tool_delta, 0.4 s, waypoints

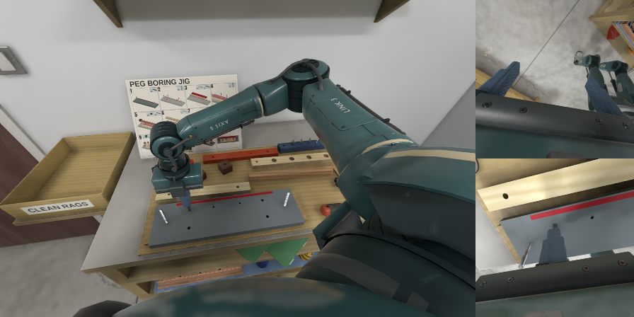R -142 427 298, 0 100 0, 99 0 16, 0. L -558 212 -189, 0 100 0, 81 0 59, 110. Base. Head -36 42. Camera 501, 0 67 74, 100 0 0

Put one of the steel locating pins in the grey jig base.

R500503517499500500500 L500500500 B499500500
